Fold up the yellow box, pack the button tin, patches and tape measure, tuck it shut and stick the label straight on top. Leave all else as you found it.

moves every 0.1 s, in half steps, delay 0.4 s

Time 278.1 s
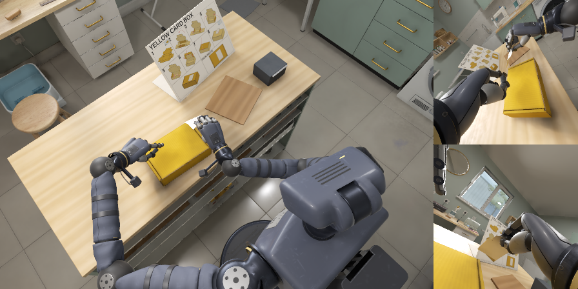C564 R470747387452546575475411538000t515541624i521551625m504552625r488551621l473549610e577770352 L433745356512598519448522418000t532422595i528394624m505460564r490462559l478463555e430712253

R502546484492498496500e507506493 L509530597
R510540493491498494500t502508497i499492497r500501500 L511536600
R512536492491498494500t502508497 L512556569
R510532486491500494500 L510580527
R506520487494500494500 L506566501
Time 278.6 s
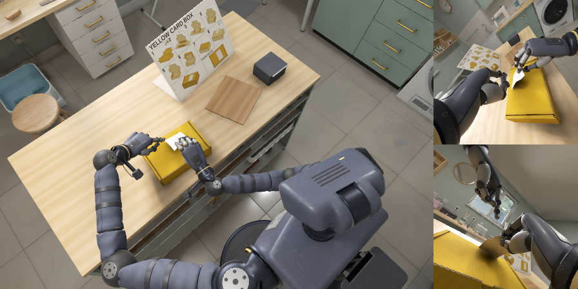C564 R457758373448546571472411537000t515541624i521552626m504552625r488551621l473549610e569770345 L434749369513597519448522418000t532422595i528394624m505460564r490462559l478463555e432714266

L501528497
hold
hold
L503500501
hold
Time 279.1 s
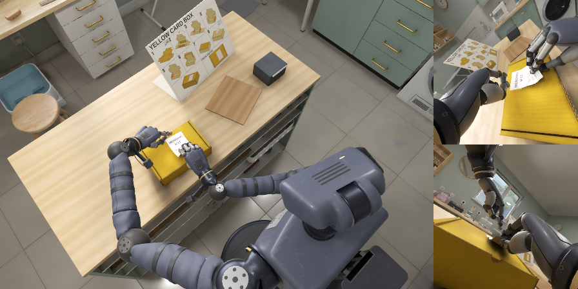C564 R459764370449553568468415542000t515540624i521551626m504552625r488551621l473549610e571771343 L436763377512597519448522418000t532422595i528394624m505460564r490462559l478463555e436721275

hold
R502500499
hold
hold
hold
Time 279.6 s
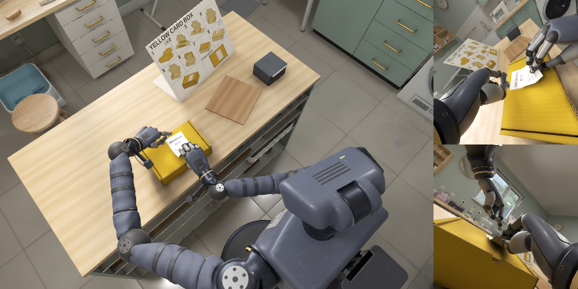C564 R459764371450553568468415542000t515540624i521551626m504552625r488551621l473549610e571771343 L436763378512597519448522418000t532422595i528394624m505460564r490462559l478463555e436721275

R502498499500498500500
R502498499500494500500
R502500499500494500500
R502500499500494500500m500499500
hold
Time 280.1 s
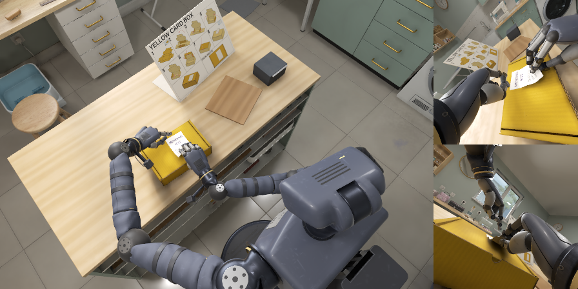C564 R460764371449553568467415542000t515540624i521551626m504552625r488551621l473549610e572772343 L436763378512597519448522418000t532422595i528394624m505460564r490462559l478463555e436721275

hold
hold
L505526497e501504494
L510552493500498500500
L507550493
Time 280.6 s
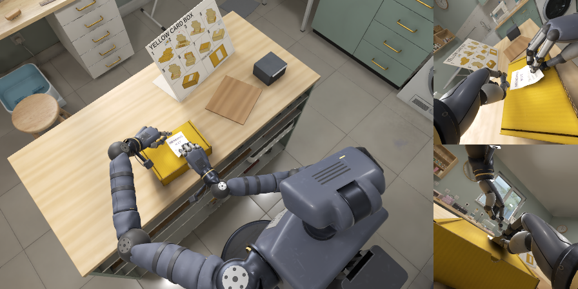C564 R460765370446553566466415541000t515540624i521551626m503552626r488551621l473549610e573772344 L436763378512598519448522418000t532422595i528394624m505460564r490462559l478463555e436721275

L503532498
L503526501
L502524499i500496497
L502522499i500497497
Rt503510497i499491497m501498499
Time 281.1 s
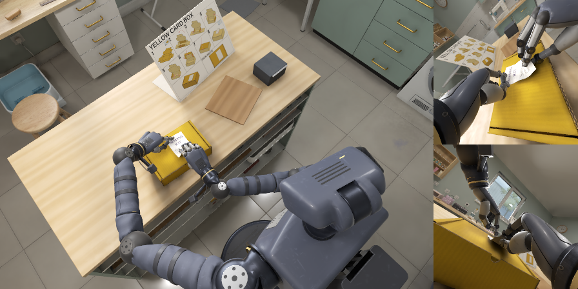C564 R460764370446553566466415541000t515540624i521551626m503552626r488551621l473549610e573772344 L437773377512597519449522417000t532422595i528394624m505460564r490462559l478463555e438724274

Rt503511496i499491496 Li500500498
R501500502t503510497 Li499502499
Rt503508497i499492496 Li499501499
Ri499492497 Li499502501
L500508500i499503502
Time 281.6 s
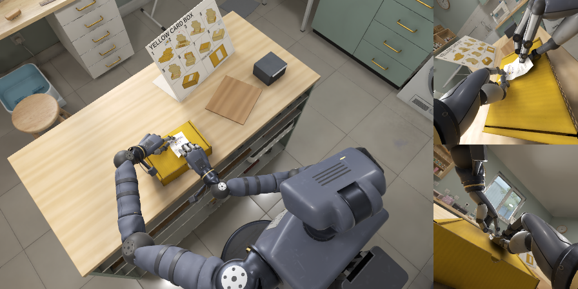C564 R460764370446553566466415540000t515540624i521551626m504552626r488551621l473549610e573771344 L437775377513597521449524418000t532422595i529388620m505460564r490462559l478463555e438726274

L502504499
L511486488i499504502
L519470478i500504502
L521476474
L520496475i501500501
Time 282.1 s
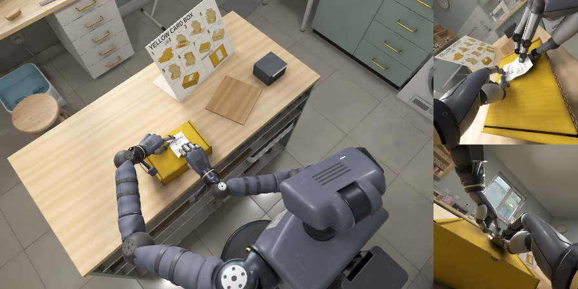C564 R460764370446553566466415540000t516540624i521551626m504551625r488551621l473549610e573772344 L437775377513597520449524418000t532422595i529388619m505460564r490462559l478463555e438726274

L512512485500500500500i500499500
L502518496i500499500
L500522500
L501520502
L502516499
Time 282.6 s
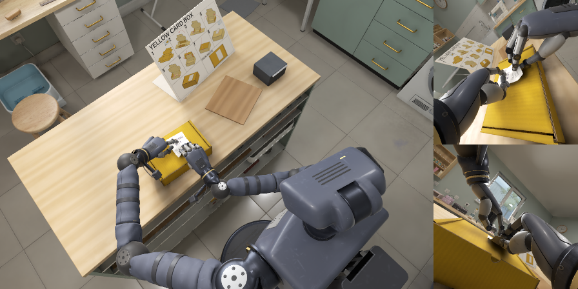C564 R460764370446553566466415541000t516540624i521551626m504551625r488551621l473549610e573772344 L442772371512597519448522417000t532422595i529391621m505460564r490462559l478463555e436725266

hold
Rt502510497i499491497
Rt502511496i499491496 Li500504502
Rt502508498i499492497m500499500
Li501505502
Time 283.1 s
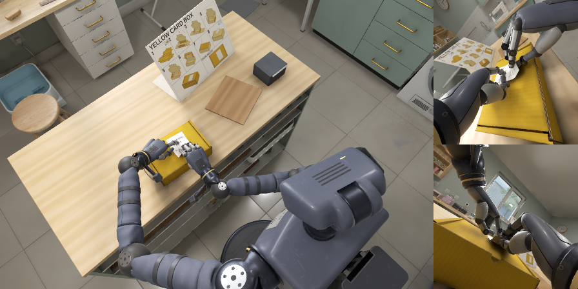C564 R460765370447553566466415541000t516540624i521551626m504551625r488551621l473549610e573771344 L442775371513597521449524418000t532422595i529387620m505460564r490462559l478463555e437727266

Rt503510497 Li501506502
Rt503509497i500492497
Li500506503
Li500506503
L502512499
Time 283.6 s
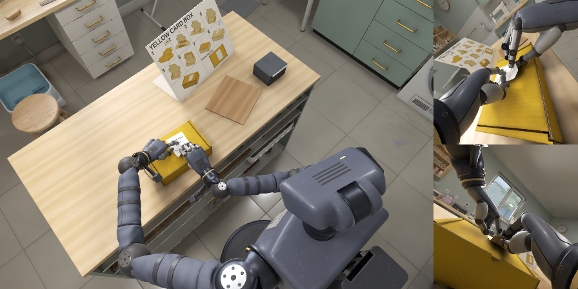C564 R460764370446553566466415541000t515540624i520551626m504552626r488551621l473549610e573772344 L442775371513597521449525418000t532422595i529388620m505460564r490462559l478463555e437727266

hold
Rt502507497i499494497
Rt501503499i500498499m500499500
Rt500499500i500501500m500501500r500501500l500501500
Rt500498500i500502500m500503500r500503500l500503500
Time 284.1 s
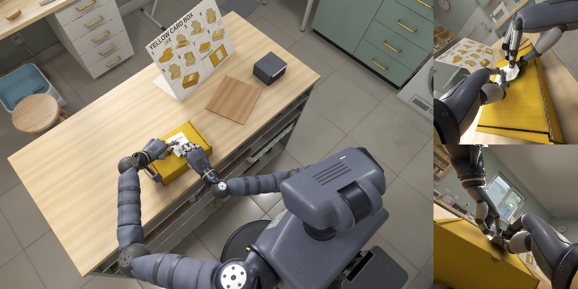C564 R460764370446553566466415541000t516540624i521551626m504552626r488551621l473549610e573772344 L442774371513597521449525418000t532422595i529389621m505460564r490462559l478463555e437727266

Rt500497500i500503500m500504500r500504500l500504500
Rt500496500i500505500m500505500r500505500l500505500 Li500506502
Rt500491500i500512500m500510500r500509501l500515500
Rt500491499i500510500r500508501l500512500
Rt500492499i500506500 Li500507502
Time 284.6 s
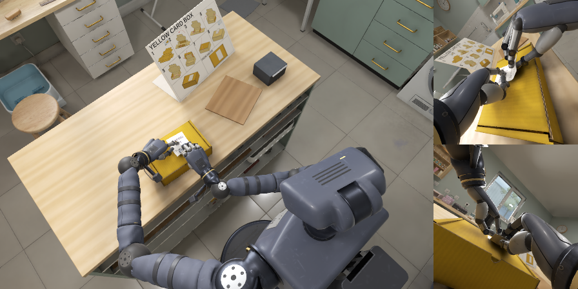C564 R460764370446553566466415540002t515536625i521553625m504554626r488554621l473552610e573772344 L442774371513597521449525418000t532422595i529389621m505460564r490462559l478463555e437727266

Rt499496499l500503500
Rr500501500 Li500508502
hold
Rt498501500
Rt498502500 Li499508503
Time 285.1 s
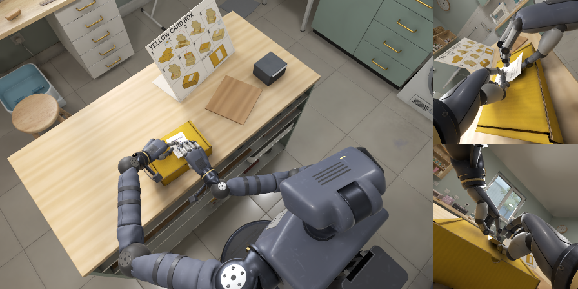C564 R460764371446553566466415540024t516524624i521564625m504564626r488564622l473565610e573771344 L442775371513597521449525418000t532422595i529389621m505460564r490462559l478463555e437727266

R503500498t498503500i500502500m500502499r500502500l500502500
R509498489t499503500
R516494480t499503500
R522490471t499503500
R524490467
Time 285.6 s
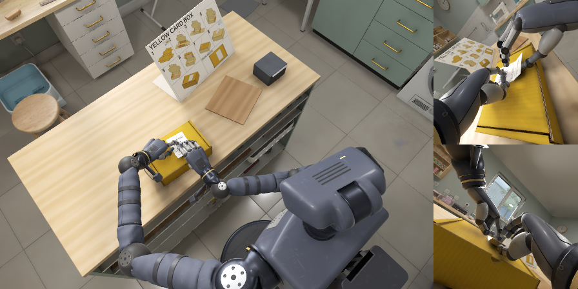C564 R460764370446553566466415540024t515525624i521564625m504564626r488565622l473567610e573772344 L442775371513597521449525418000t532422595i529390621m505460564r490462559l478463555e437727266

R522494471t501500500 Li497507503
R522490471t501495500i500504500m500504500r500505500l500505500
R531482463t501490500i500509500m500509500r500510500l500510500e518506488
R538472453 Li497507502
R541464446t500495500
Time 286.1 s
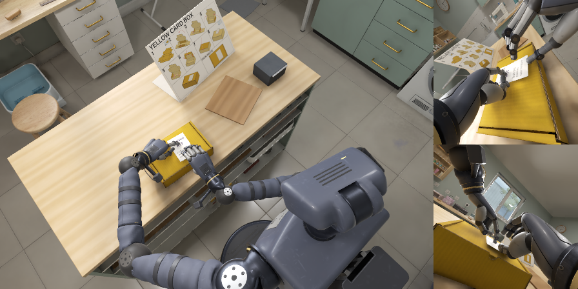C564 R466762363446553566466415541022t514528624i521566625m504566625r488566622l473568610e578773341 L442775371513597521449525418000t532422595i530390621m505460564r490462559l478463555e437727266

R538462449
R523478470
R507494493
Li497507502
hold
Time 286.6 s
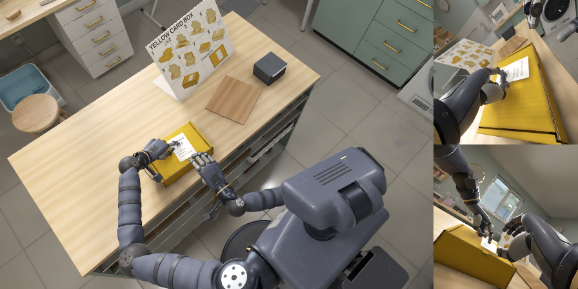C564 R476754350446553566466415540041t515519624i521575625m504575625r488576622l473578610e583775334 L443774371513597521448525418000t532422595i529391621m505460564r490462559l478463555e437727266

hold
hold
R497502502
Li498507503
R497502502
hold
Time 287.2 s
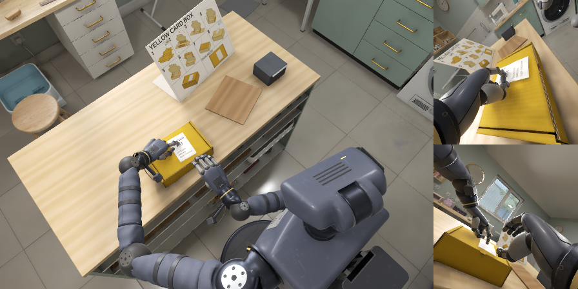C564 R477753349446553566466415540041t515518624i521575625m504575625r488576622l473578610e584775333 L443775371513597521448525418000t532422595i529390621m505460564r490462559l478463555e437727266

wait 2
L511490483e488482479
L525472465
L532476455
L533490456i501496499
L522508471i502494498
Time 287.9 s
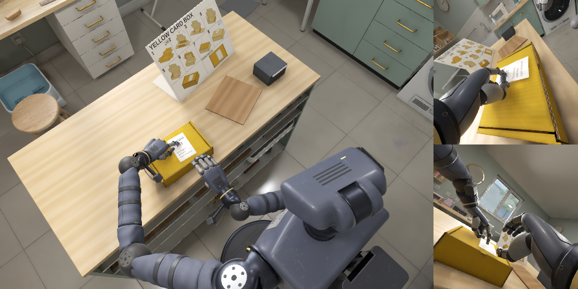C564 R477753349446553566466415541041t515518624i521575625m504575625r488576622l473578610e583775333 L443774370513597520448524418000t532422595i527393622m505460564r490462559l478463555e436726264

L508520490i502494498
L503528501
L501526502
L500514500i500499499
hold
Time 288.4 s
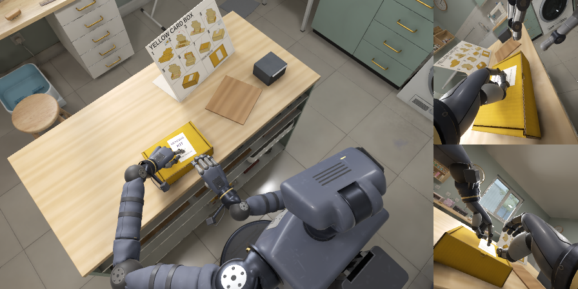C564 R477753349446553566466415540041t515518624i521575625m504575625r488576622l473578610e583775333 L450773361512597519449523417000t532422595i528391622m505460564r490462559l478463555e434725255

Li500502501
Li500504501
Li500504502
hold
Li500504502
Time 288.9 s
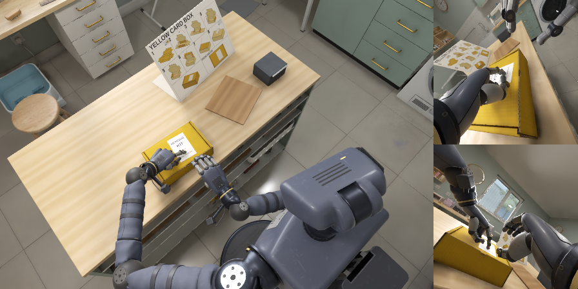C564 R477753349446553566466415540041t515518624i521575625m504575625r488576622l473578610e583775333 L450775361513597520449524418000t532422595i529387620m505460564r490462559l478463555e435726255

Li500505502
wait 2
R507496503t500492500i500509500m500508500r500508500l500508500 L491460501i500505502
R513492506t500484500i500517500m500517500r500516500l500515498 L478418495497498502500i500506502e481454493
R517492508t500477500i500523500m500523500r500521500l500519495 L455420465498494501500i500501500e482454462
R518492505t500482500i499514500m500518500r500517500l500514495 L436452429500492500500i500497499e490470430
R517490503i500509500 L425470413502490499500e497476416
R517492503 L422476410502490499500i500498499e503478417
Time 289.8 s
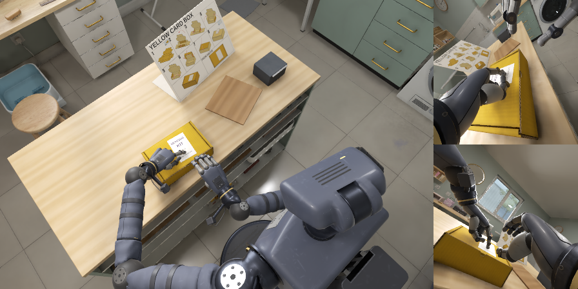C564 R477753349446553566466415541051t515514624i521580626m504580625r488581622l473583610e585776334 L448769361512597520449523417000t532422595i529392622m505460564r490462559l478463555e433722254

R516492506 L423478412502490499500e507480421
R517492508 L427478414502488499500e509476427
L425476413502488499500e510474436
R503498501 L429478418502490499500e511476447
L457488449
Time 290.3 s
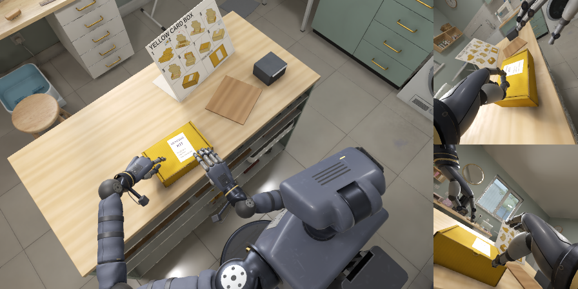C564 R482751351446553566465415540094t515493624i521601626m504601625r488601622l473600604e588776335 L430757341511597522456524413000t532422595i529391621m505460564r490462559l478463555e432715233

L486496486
L499500503
hold
hold
hold
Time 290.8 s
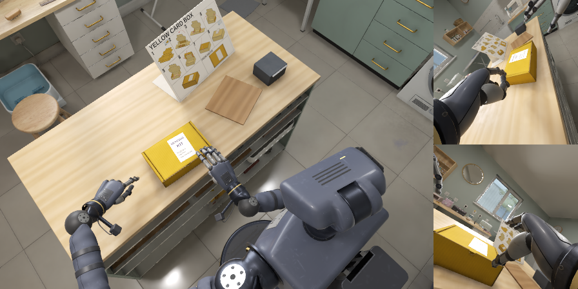C564 R484749351446553566466415540094t515493624i521601626m504601625r488601622l473600604e589776336 L414752322510596525464526411000t532422595i529390621m505460564r490462559l478463555e434710221

R501498497 L502500499
R503498498 L502500499
L502500499
hold
hold
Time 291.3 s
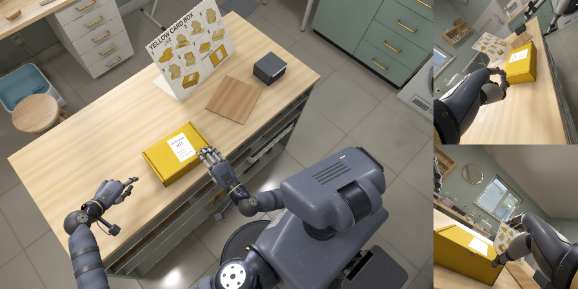C564 R484749351446553566466415540094t515493624i521601626m504601625r488601622l473600604e589776335 L414752322510597524463526411000t532422595i529390621m505460564r490462559l478463555e434710221

hold
L520508534500502500500
L539518570498506501500
L546522584498508501500
L546522584498508501500
L547522582498506501500e491518570
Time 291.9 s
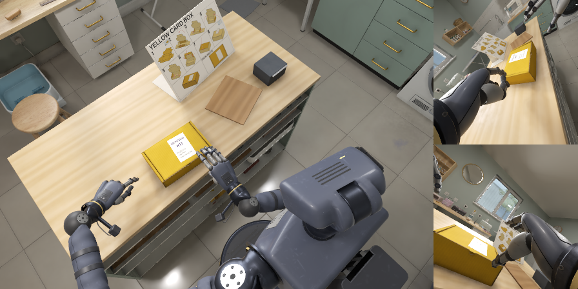C564 R484749351446553566466415541094t515493624i521601626m504601625r488601622l473600604e589776335 L414753323509597524464526411000t532422595i529390621m505460564r490462559l478463555e434711223

L546522580498506501500e494514571
L545522578500508500500e498516573
L546522580500508500500
L545520583499506503500
L545522578499506503500
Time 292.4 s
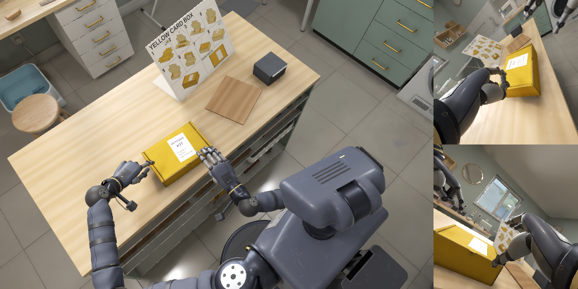C564 R484749351446553566466415541094t515493624i521601626m504601625r488601622l473600604e589776335 L427759346511597521457524413000t532422595i529390621m505460564r490462559l478463555e431717242

R500500500 L537528567498506501500
L530534552500504500500
L516538528
L504538507
L499532498501500502500
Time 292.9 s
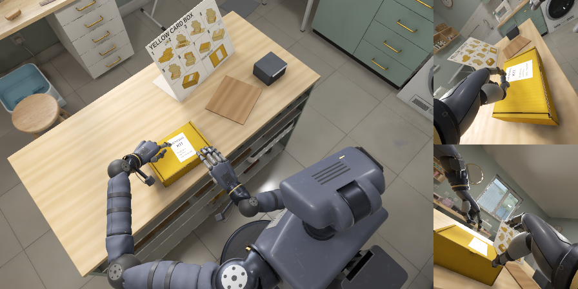C564 R484749351446553566466415541094t515493624i521601626m504601625r488601622l473600604e589776335 L439765367512597520451523416000t532422595i529390621m505460564r490462559l478463555e434722264

L500522500
L502514499e500500500
L502510499
hold
L503506501i500503502
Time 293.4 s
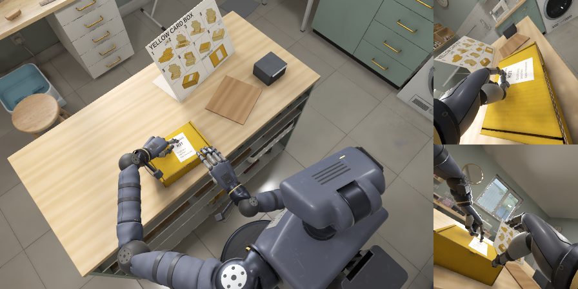C564 R484749351446553566466415541094t515493624i521601626m504601625r488601622l473600604e589776335 L442774373512597520450523417000t532422595i529389621m505460564r490462559l478463555e437726268

L507494496
L509484489
L512490482
L514500478
L509514484i500499499
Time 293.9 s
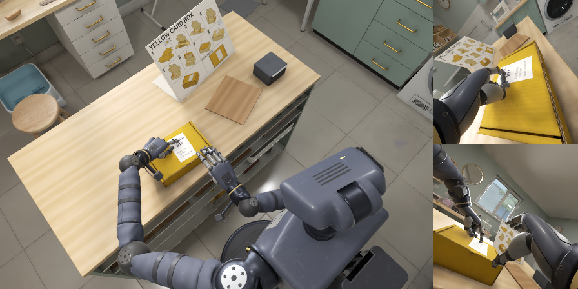C564 R484749351446553566466415540094t515493624i521601626m504601625r488601622l473600604e589776335 L442774372512597521450524417000t532422595i529389621m505460564r490462559l478463555e436726267

L501518494
L501514502
hold
Li500503501
L502506499
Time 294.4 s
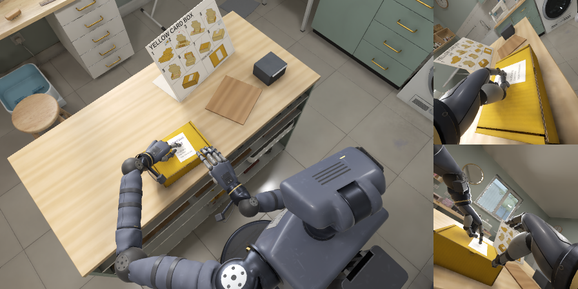C564 R484749351446553566466415540094t515493624i521601626m504601625r488601622l473600604e589776335 L445774368511597520450523417000t532422595i529389621m505460564r490462559l478463555e435726263

L504494495
L508482490i500503502
L512488485i500503502
L512502482i500501500
L508514487i500499499
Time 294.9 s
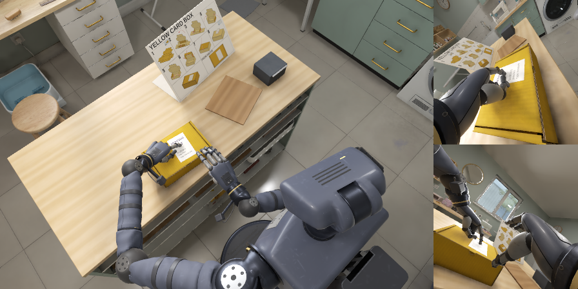C564 R484749351446553566466415541094t515493624i521601626m504601625r488601622l473600604e589776335 L445774368512597520450524417000t532422595i529389621m505460564r490462559l478463555e435726262

L504518495
L500514500
hold
hold
L501508502i500502501
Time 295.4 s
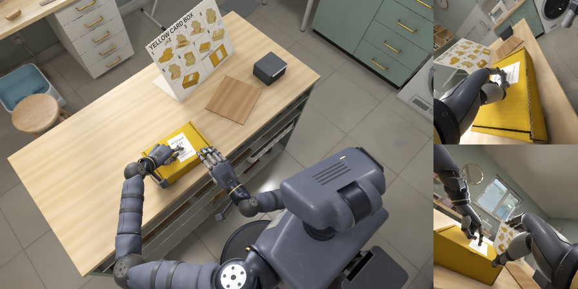C564 R484749351446553566466415541094t515493624i521601626m504601625r488601622l473600604e589776335 L447775365512597520450523417000t532422595i529389621m505460564r490462559l478463555e435726258

hold
Li500503502
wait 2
L505494497
L508482490i500503501e492482491
L516482477e490480478
L524490467i500500499e492488467
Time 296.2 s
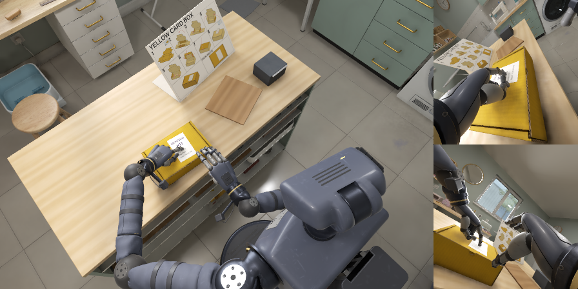C564 R484749351446553566466415540094t515493624i521601626m504601625r488601622l473600604e589776335 L447775365512597521450524417000t532422595i529389621m505460564r490462559l478463555e435727258

L522504468i500499499e497496471
L514514478i500498499
L508520490
L502520496
L500512500
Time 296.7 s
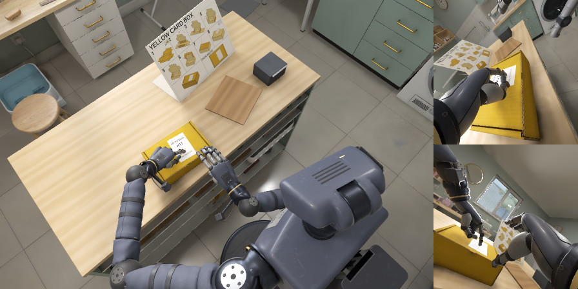C564 R484749351446553566466415541094t515493624i521601626m504601625r488601622l473600604e589776335 L451772359511597520450523417000t532422595i529392622m505460564r490462559l478463555e433724252

hold
Li500502501
L501504502i500503502
L501492502
L501480502i500503502
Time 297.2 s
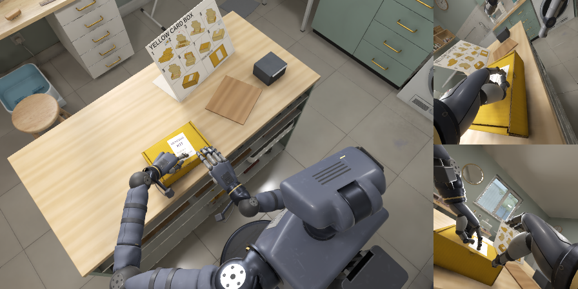C564 R484749351446553566466415540094t515493624i521601626m504601625r488601622l473600604e589776335 L453775357512597520450524417000t532422595i529388620m505460564r490462559l478463555e434725250

L499482503i500501500
hold
L500498500
hold
L500494500
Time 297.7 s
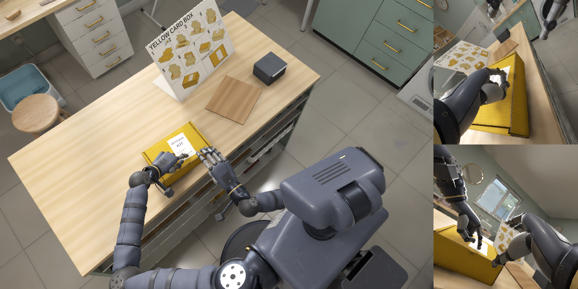C564 R484749351446553566466415541094t515493624i521601626m504601625r488601622l473600604e589776335 L453773357512597520450523417000t532422595i529391622m505460564r490462559l478463555e433724250

L496468498
L487442492500498500500
L462442465500494500500
L435458435502492499500
L422470418503490498500e499470419
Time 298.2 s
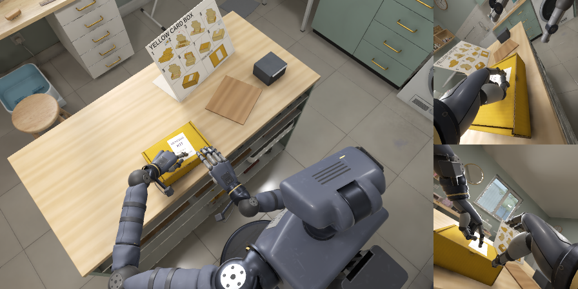C564 R484749351446553566466415541094t515493624i521601626m504601625r488601622l473600604e589776335 L452769357511597520450523417000t532422595i529391622m505460564r490462559l478463555e433722250

L419476414501490497500
L420476416501490497500
L422478418502488499500
L422478418502488499500
L427478422502490499500
